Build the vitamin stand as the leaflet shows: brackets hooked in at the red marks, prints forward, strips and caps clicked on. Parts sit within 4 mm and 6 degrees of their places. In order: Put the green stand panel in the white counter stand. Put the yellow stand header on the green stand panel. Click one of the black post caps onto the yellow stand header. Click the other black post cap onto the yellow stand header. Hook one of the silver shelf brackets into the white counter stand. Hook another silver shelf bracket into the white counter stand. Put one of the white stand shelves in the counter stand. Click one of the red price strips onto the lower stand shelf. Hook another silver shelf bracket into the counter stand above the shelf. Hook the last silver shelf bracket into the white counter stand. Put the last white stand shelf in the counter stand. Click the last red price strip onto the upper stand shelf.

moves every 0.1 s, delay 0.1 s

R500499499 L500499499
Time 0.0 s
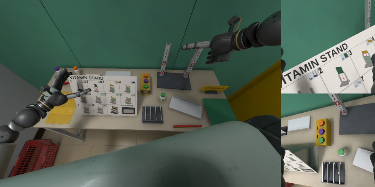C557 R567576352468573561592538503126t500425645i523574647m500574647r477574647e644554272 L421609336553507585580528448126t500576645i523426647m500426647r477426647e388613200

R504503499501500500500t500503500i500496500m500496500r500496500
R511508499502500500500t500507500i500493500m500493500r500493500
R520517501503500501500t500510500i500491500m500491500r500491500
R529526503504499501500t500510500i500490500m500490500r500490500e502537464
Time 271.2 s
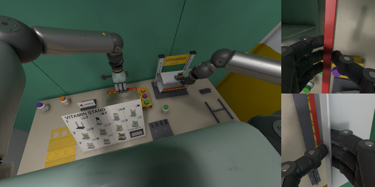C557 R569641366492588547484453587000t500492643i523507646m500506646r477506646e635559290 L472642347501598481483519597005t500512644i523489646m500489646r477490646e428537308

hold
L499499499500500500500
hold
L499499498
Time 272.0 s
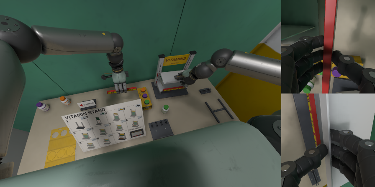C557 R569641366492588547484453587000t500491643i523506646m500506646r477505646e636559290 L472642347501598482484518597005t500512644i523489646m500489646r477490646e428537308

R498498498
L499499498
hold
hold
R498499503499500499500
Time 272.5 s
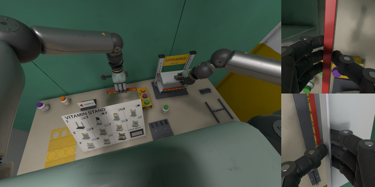C557 R569641366492588547484453587000t500491643i523506646m500506646r477505646e635559291 L472642347501598482484518597005t500512644i523489646m500489646r477490646e428537308

R498500508496499499500
R497501512495499499500
R497503512495499499500
R497505507
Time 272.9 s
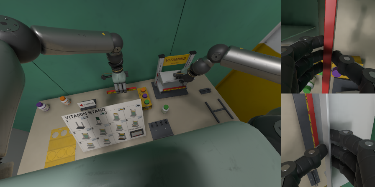C557 R568642370492591541483458589000t500491644i523506646m500506646r477505646e633561295 L472642347501598482484518597005t500512644i523489646m500489646r477490646e428537308

R498506502499500500500
R499506500
R499505501
R499503502501500500500
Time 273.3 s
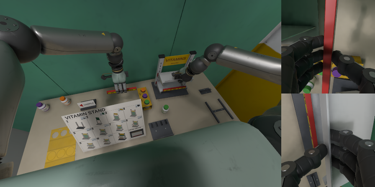C557 R568645372492592539482461590000t500491644i523506646m500506646r477505646e630563298 L472642347501598482484518597005t500512644i523489646m500489646r477490646e428537308

R499502502502500500500
R499503500503500500500
R500503498503500500500
R500503497503500501500
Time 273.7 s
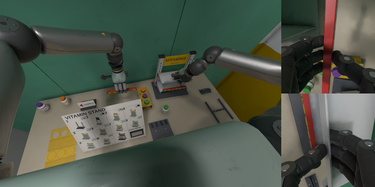C557 R567648373492591541482459589000t500491644i523506646m500506646r477505646e630563298 L472642347501598482484518597005t500512644i523489646m500489646r477490646e428537308

R499503497
R499501498
R499499499501500500500
Lt500468480m500521489
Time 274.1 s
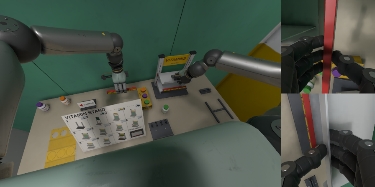C557 R567649373491590542483457588000t500491644i523506646m500505646r477505646e631564297 L472642347501598482484518597005t500512644i523489646m500489646r477490646e428537308

hold
Rt500522489i500485492m500482489r500483490 L499498498
Rt500508497i500495498m500494497r500494497 L499494499
Rt500499500i500501500m500501500r500501500 L499488499
L499481500
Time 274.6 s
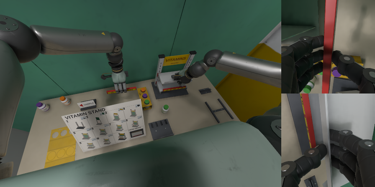C557 R568649373491590543482456588000t500491644i523506646m500506646r477506646e631564297 L472641347501598482484518597005t500512644i523489646m500489646r477490646e428536308

Rt500499500 L499477500
Ri500500499m500500499r500500499 L500479500
Rt500498499i500503499m500502499r500502499 L500485500
R499497498t500494500i500508500m500508500r500508500 L499493499
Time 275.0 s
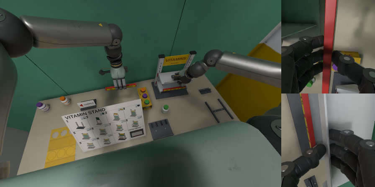C557 R567649373491590543482456588002t500488644i523508646m500508646r477507646e631564297 L472633348501598482484518597005t500512644i523489646m500489646r477490646e427531307

R499494498t500492500i500508500m500509500r500509500
R499486497t500495501i500505501m500506501r500506501
R500479496t500498501
R500475492502500501500
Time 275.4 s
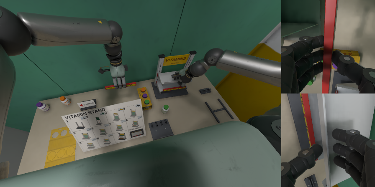C557 R567646373491590543483456588016t500482644i523515646m500515646r477515646e632563296 L472631348501598482484518597005t500512644i523489646m500489646r477490646e428531307

R501474489504499503500t500501500
R502476484508497507500
R503479480511496510500
R503480477512496512500
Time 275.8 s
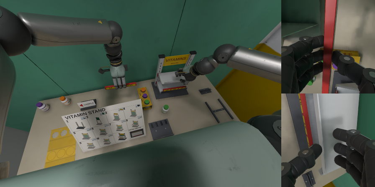C557 R568636369486586549483450585017t500482645i523516647m500516647r477516647e637558288 L472631348501598482484518597005t500512644i523489646m500489646r477490646e428531306

R502481478512496511500
R502485483510496509500
R501490489506497506500
R499495495503499503500
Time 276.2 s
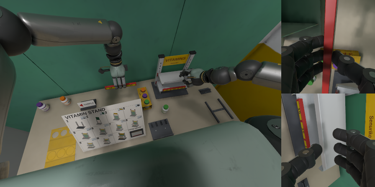C557 R569628361470574561488434574016t500482645i523516647m500516647r477516647e644548268 L472631349501598482484518597005t500512644i523489646m500489646r477490646e427531307

R499498498
hold
R500499498
hold
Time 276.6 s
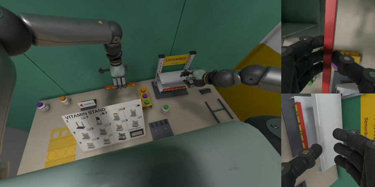C557 R569627359467571562489432572016t500482645i523516647m500516647r477516647e645546264 L472632349501598482484518597005t500512644i523489646m500489646r477490646e428531307

L499498498
B500498500
B500493500
B500486500
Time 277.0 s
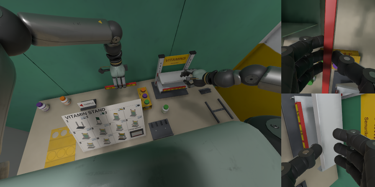C557 R569627359467571562489432572016t500482645i523516647m500516647r477516647e645546265 L472631349501598482484518597005t500512644i523489646m500489646r477490646e428531307

B500478500
B500471500
B500464500
B499458500
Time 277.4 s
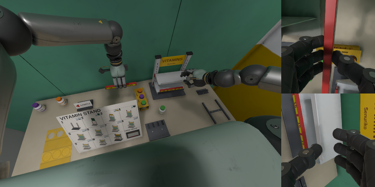C557 R570626360468571562489432572016t500482645i523516647m500516647r477516647e646546264 L473631349502598482484518597005t500512644i523489646m500489646r477490646e429531307

B499454500
B500450500
L499499498 B500445499
B499443499
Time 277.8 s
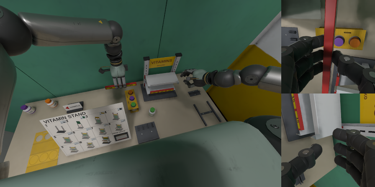C557 R570627360467571562489432572016t500482645i523516647m500516647r477516647e645546265 L473631349501598482484518597005t500512644i523489646m500489646r477490646e428531307

B499442500
B500442500
B500441500
B500444500
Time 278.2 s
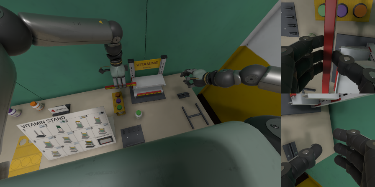C557 R569627359467571562489432572016t500482645i523516647m500516647r477516647e644546264 L472631349501598482484518597005t500512644i523489646m500489646r477490646e428531307

B499447500
B499449499
B500454500
B500459500
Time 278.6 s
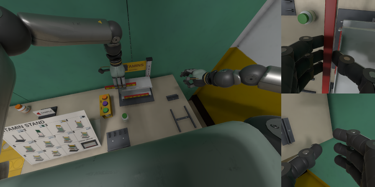C557 R569627359467571562489432572016t500482645i523516647m500516647r477516647e644546264 L472631348501598482484518597005t500512644i523489646m500489646r477490646e427531307

B500464500
Lt500468481i500520490r500523488 B500470500
B500478500
B499485500
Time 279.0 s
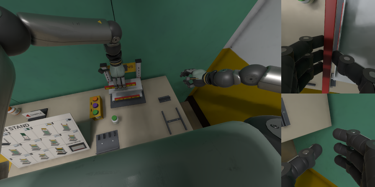C557 R569627359467571562489432572016t500482645i523516647m500516647r477516647e643546264 L472631348501598482484518597005t500512644i523489646m500489646r477490646e426531307

B500492500
hold
hold
hold
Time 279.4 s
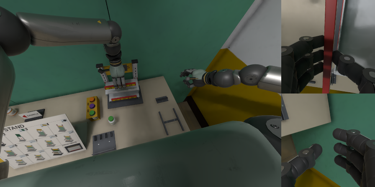C557 R569627359467571562489432572016t500482645i523516647m500516647r477516647e643546265 L471631348501598482484518597005t500513644i523489646m500489646r477490646e426531307

hold
hold
hold
hold
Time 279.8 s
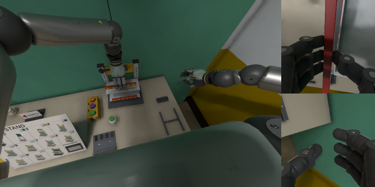C557 R570627359467571562489432572016t500482645i523516647m500516647r477516647e645546264 L472631349501598482484518597005t500513644i523489646m500489646r477490646e428531307

hold
hold
hold
L500504498
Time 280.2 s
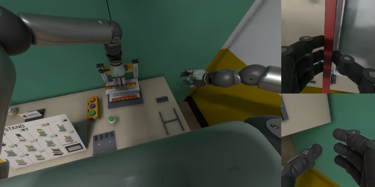C557 R569627359467571562489432572016t500482645i523516647m500516647r477516647e644546264 L472631349501598482484518597005t500513644i523489646m500489646r477490646e428531307

L500510498
L500517498500499500500
L500522498
L499520498501499499500
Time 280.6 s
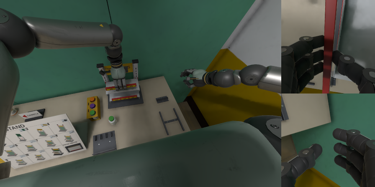C557 R569627359467571562489432572016t500482645i523516647m500516647r477516647e644546264 L472636348501598482483518597005t500513644i523489646m500490646r477490646e428533308

L499513498501499499500
L499505498
hold
L500499498
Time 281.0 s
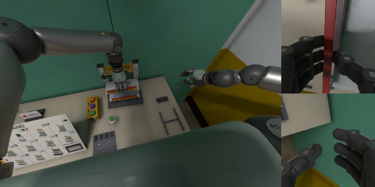C557 R569627359467571562489432572016t500482645i523516647m500516647r477516647e645546264 L473642348502598482482518597005t500513644i523489646m500490646r477490646e428538308

hold
hold
hold
L498501501501501500500
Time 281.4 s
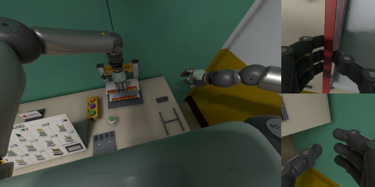C557 R569627359467571562489432572016t500482645i523516647m500516647r477516647e644546264 L473642348502598482482518597005t500513644i523489646m500490646r477490646e428538308

L498503503502502500500
L498504504502502500500
L498505504502502500500
L498505503
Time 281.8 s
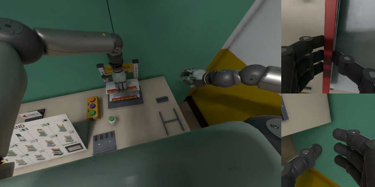C557 R569627359467571562489432572016t500482645i523516647m500516647r477516647e644546264 L472644350502599484485516598005t500513644i523489646m500490646r477490646e428538309

L498505500501501500500
L499504499
L499504498
L499505499
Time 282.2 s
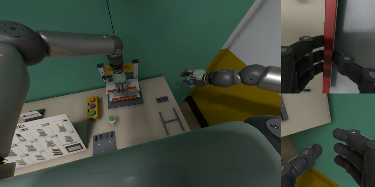C557 R569627359467571562489432572016t500482645i523516647m500516647r477516647e644546264 L472647351501599485486515598005t500513644i523489646m500490646r477490646e429540309

L499506499
L499505499
L499503499
L499502499
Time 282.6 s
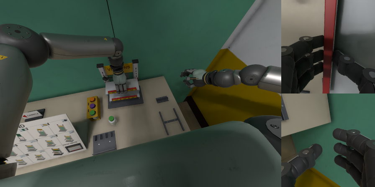C557 R569627359467571562489432572016t500482645i523516647m500516647r477516647e644546264 L472649351501599485486515598005t500513644i523489646m500489646r477490646e429542309

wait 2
L499501499
L499500499
L499503497
L499506495499500500500
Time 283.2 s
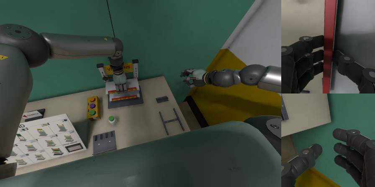C557 R569627360467571562489432572016t500482645i523516647m500516647r477516647e644546265 L472649351501599486486514598005t500513644i523489646m500490646r477490646e429542309

L499511493
L499514492498501500500
L499511494t500466477i500519491m500519491r500520490
L499507496499500500500
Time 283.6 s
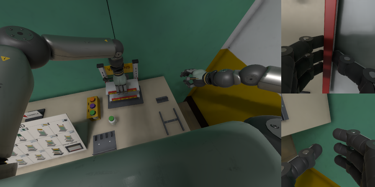C557 R569627360467571562489432572016t500482645i523516647m500516647r477516647e644546265 L472650351502599485486515598005t500513644i523489645m500490646r477490646e429543310

L499503498500500500500
L499499500500500500500
L499498501
hold
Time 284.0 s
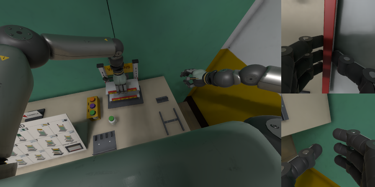C557 R569627360467571562489432572016t500482645i523516647m500516647r477516647e644546265 L472649351502599485486515598005t500512643i523488646m500489646r477490646e429542310

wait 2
Lt500482491i500511496m500511496r500511496
Lt500499500i500501500m500501500r500501500
Lt500501500i500499500m500499500r500499500
hold
Lt500500499i500500499m500500499r500500499
Lt500501499i500499499m500499499r500499499
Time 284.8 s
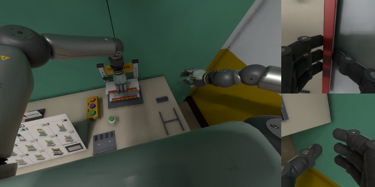C557 R569627360467571562489432572016t500482645i523516647m500516647r477516647e644546265 L472649351501599485486515598010t500514644i523486646m500487646r477488646e430542309

Lt500505500i500496500m500495500r500495500
Lt500508501i500493500m500492500r500491500
Lt500508501
Lt500504501i500497500m500497500r500496500
L500498498t500503501
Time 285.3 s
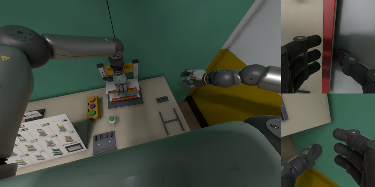C557 R569627359467571562489432572016t500482645i523516647m500516647r477516647e644546264 L472649351501599485486515598021t500520644i523480646m500480646r477480646e430542309

L500496498
L499490499i500500501
L499482499
L499476498503500499500
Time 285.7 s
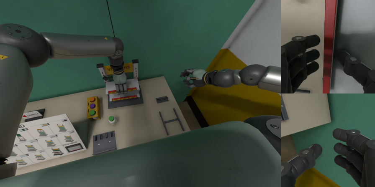C557 R569627359467571562489432572016t500482645i523516647m500516647r477516647e644546264 L472647351501599485486515598024t500522645i523479646m500480646r477479646e429541309

L499474497507499499500
L499473496511499500500m500500501
L498472496514500500500e479476489
L499472497517500499500
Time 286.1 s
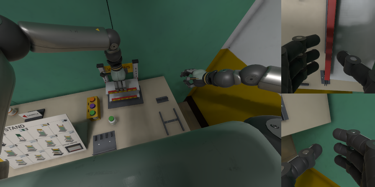C557 R569627359467571562489432572016t500482645i523516647m500516647r477516647e644546264 L472637351502600495485505599025t500522645i523479647m500480646r477479646e422533306

L500472497518500499500
L500473497517500500500
L499473497517499500500
L499473497517499499500
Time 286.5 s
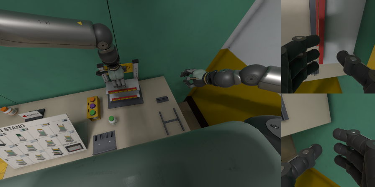C557 R569627360467571562489432572016t500482645i523516647m500516647r477516647e645546265 L472625351503598521486480597025t500522645i523480647m500480647r477479646e412524301

L499474496517500499500
L499473497518500499500
L499473497517500499500
L499473497517500500500e498484491
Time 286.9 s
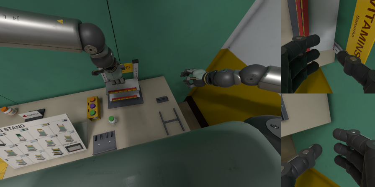C557 R569627360467571562489432572016t500482645i523516647m500516647r477516647e645546265 L472613351504589546484455588025t500522645i523480647m500480647r477479646e406517295

L499475497517499500500
L500478497515499500500
L500484497511500500500
L499490498507500499500
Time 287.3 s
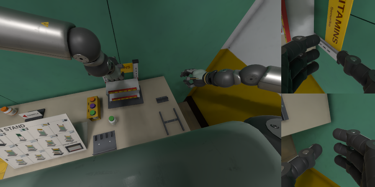C557 R569627360467571562489432572016t500482645i523516647m500516647r477516647e645546265 L472602351503575567484435574025t500522645i523480647m500480647r477479646e406511292

hold
L498499499
hold
L500499498
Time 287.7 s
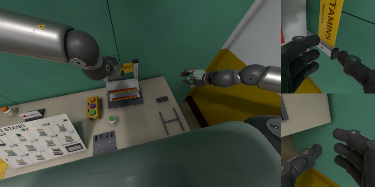C557 R569627360467571562489432572016t500482645i523516647m500516647r477516647e645546265 L472599351504570571483430570025t500522645i523480647m500480647r477479646e406510291

hold
hold
hold
hold
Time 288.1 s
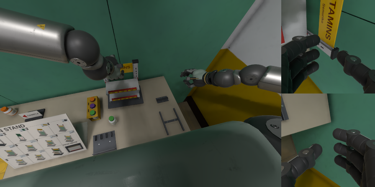C557 R569627360467571562489432572016t500482645i523516647m500516647r477516647e644546265 L472599351504570571483430570025t500522645i523480647m500480647r477479646e406510291

hold
hold
hold
hold
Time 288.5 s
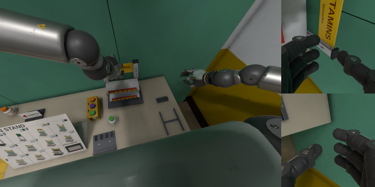C557 R569627360467571562489432572016t500482645i523516647m500516647r477516647e645546265 L472599351504570571483430570025t500522645i523480647m500480647r477479646e406510291

hold
hold
hold
hold
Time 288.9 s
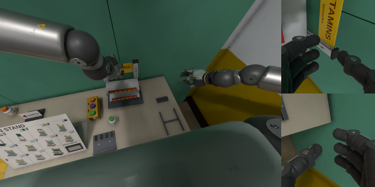C557 R569627360467571562489432572016t500482645i523516647m500516647r477516647e645546265 L472599351504570571483430570025t500522645i523480647m500480647r477479646e406510291

done
